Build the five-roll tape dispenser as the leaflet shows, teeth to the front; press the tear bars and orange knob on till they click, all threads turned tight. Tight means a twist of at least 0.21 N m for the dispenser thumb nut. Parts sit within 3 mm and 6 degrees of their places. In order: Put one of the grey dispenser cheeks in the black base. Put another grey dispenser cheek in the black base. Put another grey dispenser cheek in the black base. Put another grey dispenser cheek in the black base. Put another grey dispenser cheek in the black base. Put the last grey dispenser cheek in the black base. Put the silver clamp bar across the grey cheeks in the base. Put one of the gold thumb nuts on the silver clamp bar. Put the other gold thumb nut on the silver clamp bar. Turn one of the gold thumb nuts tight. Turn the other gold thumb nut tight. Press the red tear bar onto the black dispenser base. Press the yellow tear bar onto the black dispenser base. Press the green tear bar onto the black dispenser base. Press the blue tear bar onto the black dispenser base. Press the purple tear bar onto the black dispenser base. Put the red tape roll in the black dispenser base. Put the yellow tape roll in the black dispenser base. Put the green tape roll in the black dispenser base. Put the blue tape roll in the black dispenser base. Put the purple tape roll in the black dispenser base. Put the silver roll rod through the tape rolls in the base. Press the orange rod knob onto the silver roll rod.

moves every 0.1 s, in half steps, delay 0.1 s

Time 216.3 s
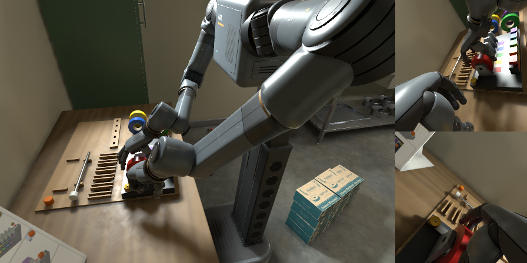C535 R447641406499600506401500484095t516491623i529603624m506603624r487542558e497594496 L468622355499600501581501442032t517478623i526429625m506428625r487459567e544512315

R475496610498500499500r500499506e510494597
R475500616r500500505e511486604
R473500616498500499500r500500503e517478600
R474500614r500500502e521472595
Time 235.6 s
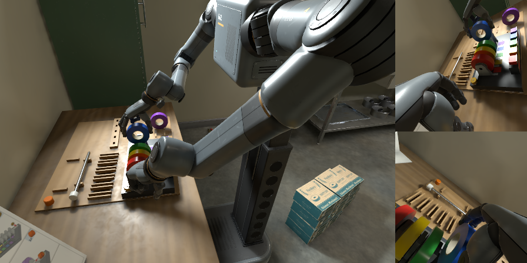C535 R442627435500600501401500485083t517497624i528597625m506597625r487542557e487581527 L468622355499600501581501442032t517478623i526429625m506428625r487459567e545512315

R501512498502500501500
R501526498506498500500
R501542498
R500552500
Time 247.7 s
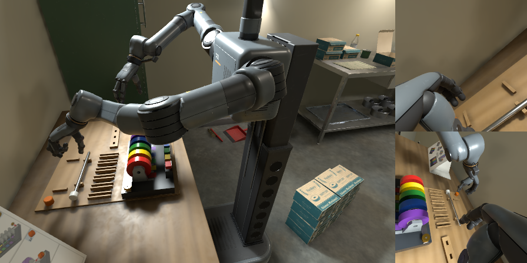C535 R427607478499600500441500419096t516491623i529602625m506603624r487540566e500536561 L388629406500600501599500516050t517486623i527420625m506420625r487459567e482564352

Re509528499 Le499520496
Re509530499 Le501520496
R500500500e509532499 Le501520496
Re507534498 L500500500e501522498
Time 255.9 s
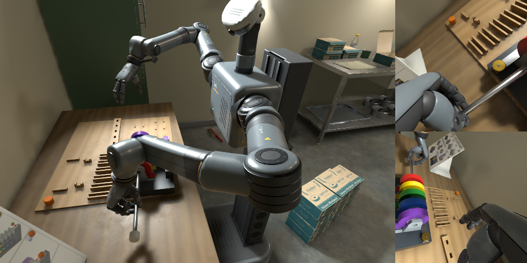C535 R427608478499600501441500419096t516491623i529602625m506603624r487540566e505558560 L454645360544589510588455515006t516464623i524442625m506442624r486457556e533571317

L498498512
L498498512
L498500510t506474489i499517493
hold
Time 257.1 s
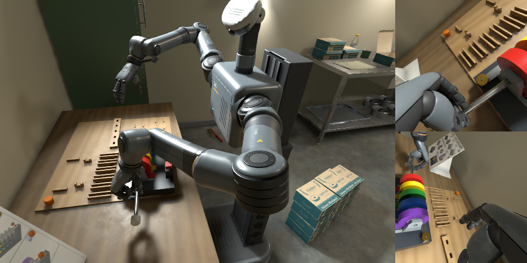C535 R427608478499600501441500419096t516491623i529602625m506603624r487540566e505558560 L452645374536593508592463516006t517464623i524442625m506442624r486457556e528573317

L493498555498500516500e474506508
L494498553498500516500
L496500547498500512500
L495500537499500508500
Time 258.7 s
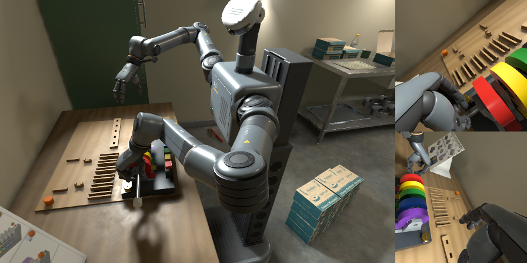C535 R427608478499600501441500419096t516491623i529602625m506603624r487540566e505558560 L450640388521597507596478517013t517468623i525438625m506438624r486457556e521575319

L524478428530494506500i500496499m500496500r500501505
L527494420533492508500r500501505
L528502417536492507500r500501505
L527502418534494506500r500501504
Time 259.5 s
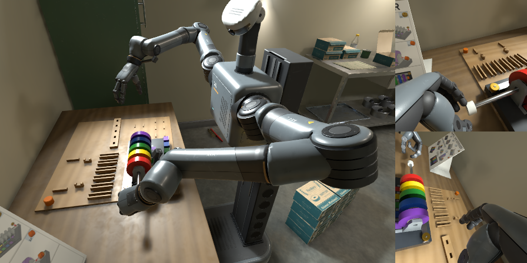C535 R427608478499600501441500419096t516491623i529602625m506603624r487540566e505558560 L460638357509584553597480516024t516474624i525433624m506433624r487460566e561560320

L499548515518496502500
L495520537523494502500
L494506551529494502500
L496504558533492501500
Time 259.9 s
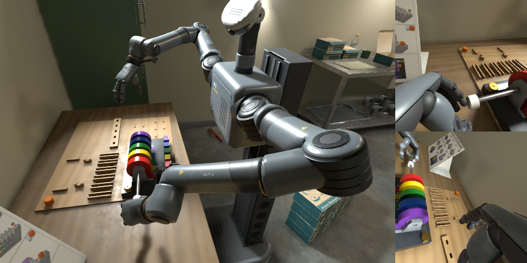C535 R427608478499600501441500419096t516491623i529602625m506603624r487540566e505558560 L459645362505575566597479516024t517474624i525433624m506433624r487460566e559562319

L492506557533492501500
L492506557535492502500
L492506557535492502500
L492506557533492501500
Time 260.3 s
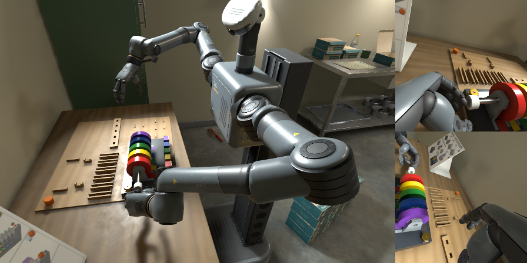C535 R427608478499600501441500419096t516491623i529602625m506603624r487540566e505558560 L458646375500555583596477516024t517474624i525433624m506433624r487460566e554566317

L493506549529494502500
L496504541525494503500
L497502531519494500500
L499502521513496500500
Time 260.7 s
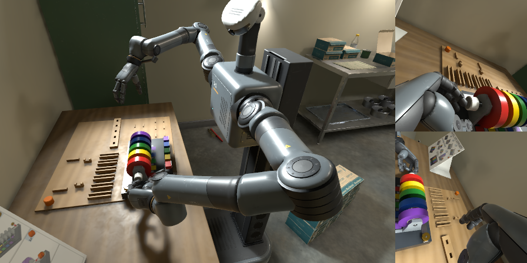C535 R427608478499600501441500419096t516491623i529602625m506603624r487540566e505558560 L456647385495537593595475515024t517474624i525433624m506433624r487460566e549573315

L498500512508498503500
hold
L499500502
hold
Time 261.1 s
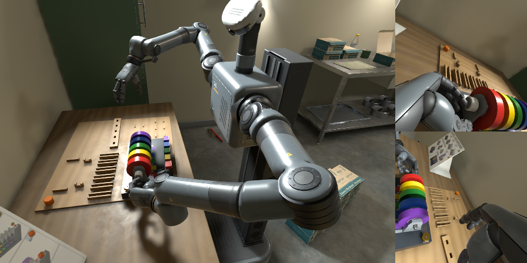C535 R427608478499600501441500419096t516491623i529602625m506603624r487540566e505558560 L455646387493533594596475516024t517474624i525433624m506433624r487460566e551579315

hold
R499500497t501502500i500499500m500499500
R492506487t501509501i499493500m500493500
R484514469501498503500t500514500i499488500m500488500
R470526442504496508500t500513500i499489500m500488500
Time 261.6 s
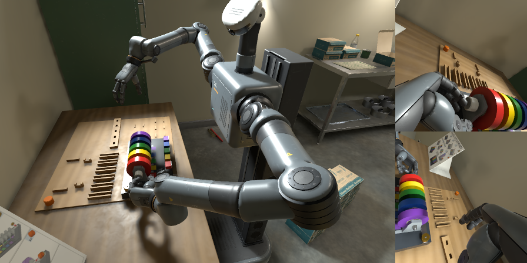C535 R427608477499600501441500419090t517494623i528600625m506601624r487540566e503558560 L456646387493533594596475516024t517474624i525433624m506433624r487460566e551579315

R456536420502494511500t500511500i499489500m500488500
R450542408502494511500t500512500i499488500m500488500
R448544403503494514500t500509500i499489500m500488500
R447544400503492514500i500496500m500495500
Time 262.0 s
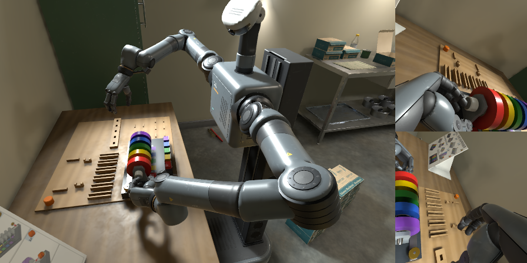C535 R418615461493600503445498417058t517510624i527584625m506585624r487540566e485567555 L456646387493533594596475516024t517474624i525433624m506433624r487460566e551579315

R449544399503492514500t500503500i500496500m500495500e413546430
R449542401503494516500t500501500i500498500m500499500e422542421
R447542400503494516500t500506499i500495499m500496499r500500499
R447544400503492514500t500501500i500499500m500499500r500500501
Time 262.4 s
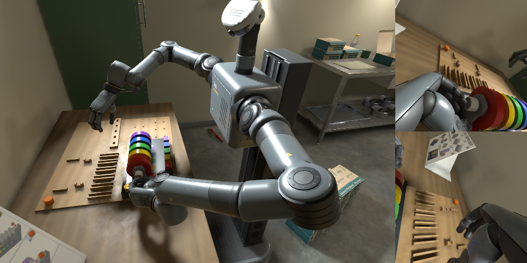C535 R406625440483598505449496414045t517516624i526578625m506577624r487540566e465578539 L456647387493533594595475516024t517474624i525433624m506433624r487460566e551579315

R447544400503492514500t500507500i500496500m500496500r500500499
R447544400503494514500t500499500i500501500m500501500r500500501
R448544403503494516500t500498500i500501500m500501500
R446544402503492516500
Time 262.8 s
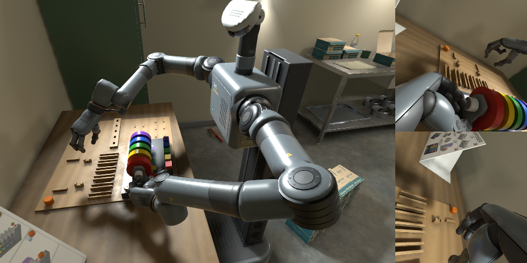C535 R394634418474596508454495411038t517520623i526574625m506575624r487541566e453587519 L456647387493533594596475516024t517474624i525433624m506433624r487460566e551579315

R446544402503492514500e484524390
R447542400502492513500e494522383
R447542400501492515500e503520375
R449542407503494516500
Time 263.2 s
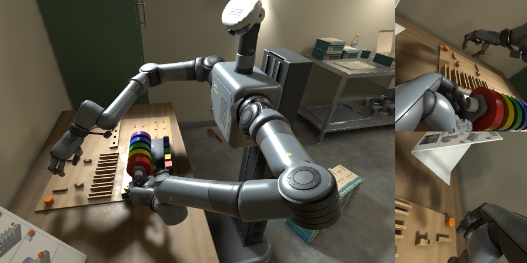C535 R382644397465593508459493409043t517517623i526576625m506576624r487540567e449592494 L455646387493533594596475516024t517474624i525433624m506433624r487460566e551579315

R452540415503494514500
R466536441501496509500e534508395
R481528470500498506500e525502437
R490514492
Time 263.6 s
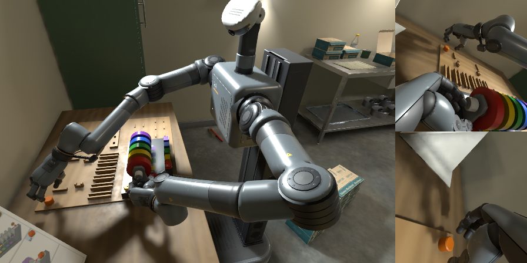C535 R373653379458590509464493407043t517517623i526576625m506577624r487541567e455596468 L456647387493533594596475516024t517474624i525433624m506433624r487460566e551579315

hold
hold
hold
R499512497t500502500i500498500m500498500 Lt500498500i500501500m500502500
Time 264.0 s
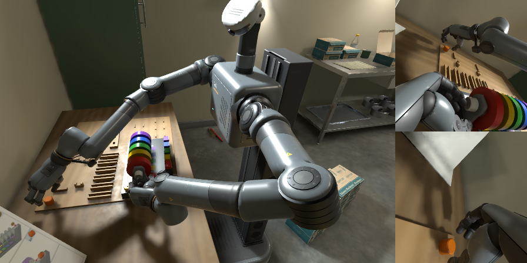C535 R372655378457590509464492407043t517517623i526576625m506577624r487541567e456596464 L456646387493533594596475516024t517474624i525433624m506433624r487460566e551579315

R499524497t500505500i500495500m500496500 L498500499t500495500i500504500m500504500
R500530500m500496500 Lm500504500e504506499
R499528502499500502500t500504500i500495500m500496500 L497500501t500495500i500504500m500504500
R500518500t500503500i500495500m500496500 L497500501t500496500i500504500m500504500
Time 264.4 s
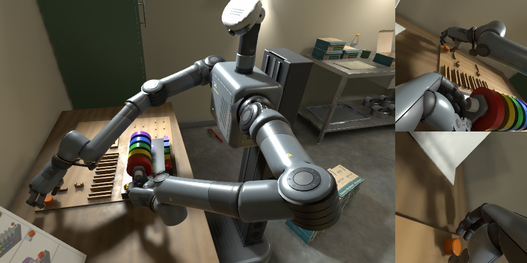C535 R372660378457590509464492407036t517521623i526572625m506573624r487541567e458599462 L455647387493533594596475516017t517470624i525436624m506436624r487460566e551579315

Rt500503500i500495500m500496500 Lt500496500i500504500m500504500
Rt500504500i500495500m500496500 L496502499t500496500i500504500m500505500e504510499
Ri500495500m500496500 L496502499501500498500t500496500i500504500m500505500
Rt501505500i500495500m500496500 L496502501t500496500i500504500m500505500
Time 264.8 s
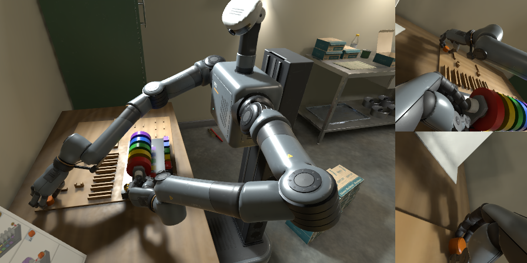C535 R372662378456589509464491407029t516522624i525567625m506568624r487541567e459600461 L455647387493533594596475516008t517465624i525441624m506441624r487460566e551581314

R499502502t501505500i499494500m500496500 L494500500t500496500i500504500m500505500
Rt501500500i500499499m500496500 L494500500t500495500i500504500m500505500
Rt500499500i500499499m500496500 L494500498i500504500m500503500e504510499
Rt500506499i499494499m500499500 L496502499t500496499i500502499m500502499
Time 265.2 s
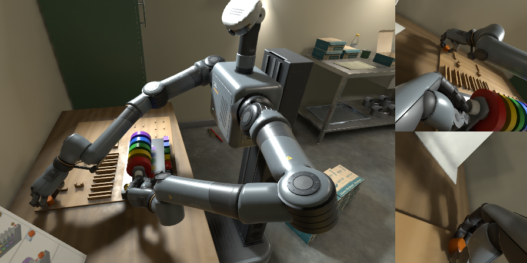C535 R372661378456589508464491407023t517525624i525565625m506564624r487541567e458600462 L454647387493532594595474515000t517460624i524445625m506447625r487460566e551581314

R499500502t501516496i499489498m500495498r500500497 L497502501t501488496i499506498m500506497r500500498
R499484502t503526492i499485495m500491495 Lt503479491i499510496m500510495r500500497
R499464502t503527491i499484495m500489495r500500497 L496500501t502487495i499507498m500507497r500500497e501510498
R499434502t503519495i499488496m500493497r500500497 Lt501496498i500503499m500502499r500500497e504510499
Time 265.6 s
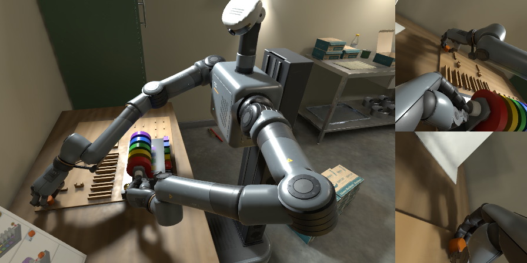C535 R372660378456589508464491407020t516527623i525563625m506563624r487541565e458599462 L453647387493532594595474515000t516457623i524447624m506450624r487460565e551583314

R502410501t503518495m500494498r500500497 L500500500t500499499i500501499m500500501r500500497
R503398503499500497500t503519494m500493497r500500497 L498498499m500500501r500500497
R507400509496502494500t503518495m500494498r500500497 Li500501500m500501500r500499498
R521412531490508488500t503520494m500493497 Lm500501499
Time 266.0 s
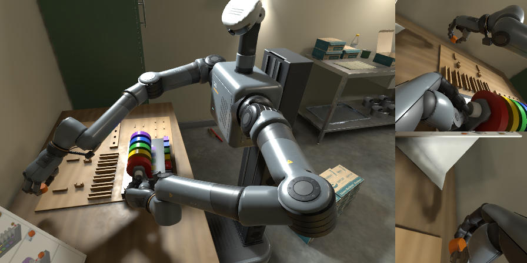C535 R372643378456590508464491407019t516527623i525563625m506563624r487541561e454590468 L452647387493532594595474515000t516458623i524447624m506450625r487460561e551584314

R536428553481516482500r500501497e472464601 Lr500499500
R549456571473520475500t503522493i499487495m500492496 Lr500500501
R556482580468522471500t504524492i499485495m500491496
R557498582469524469500t504526492m500490496r500501499 Li500502499
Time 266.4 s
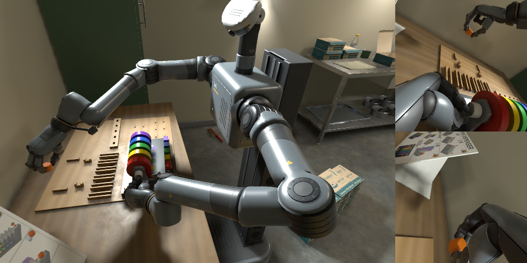C535 R379627388467595499454483413019t516527623i525563625m506562624r487541558e449584488 L452647387493532594595474515000t516458623i524447625m506450624r487459560e551584314

R558504581469524469500 Lt501496499
R559504579467522469500r500501499
R558504581467522469500 L500500500
R557504582469522469500e547518606
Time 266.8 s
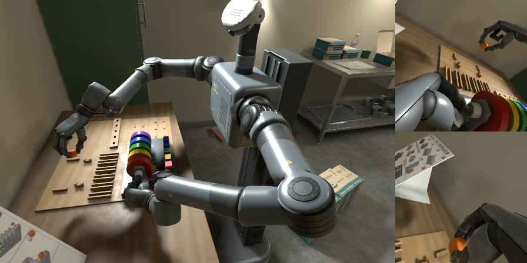C535 R392627404486597479436475428019t516528623i525563625m506563624r486542557e452589515 L452647387493532594595474516000t517458623i524447624m506450624r487459561e551584314

R557504582469524469500e553510600
R560504581467524467500
R561508579467522467500
R561506579469522469500
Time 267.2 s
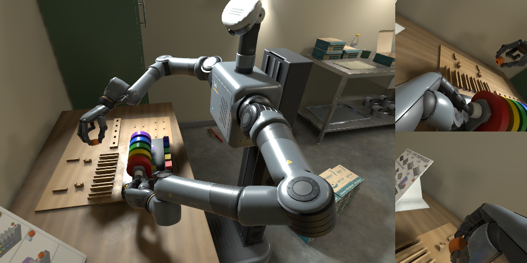C535 R406627421501591458419476447019t516528623i525563625m506563624r486543556e464593537 L452647387493532594595474516000t517458623i524447624m506450624r487459561e551584314

R560506581467524469500
R557506582467524469500
R556506580468522471500
R550506567473518475500
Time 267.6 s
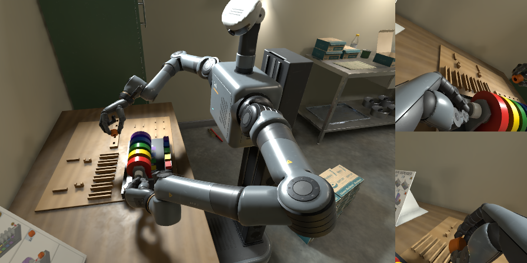C535 R419627438510576436407484467019t516528623i525563625m506563624r486543556e482591555 L452647387493532594595474515000t517458623i524447624m506450624r487459561e551584314

R542506555476516479500e571456534
R537506550480514480500
R535512545481512482500
R534518540483512483500
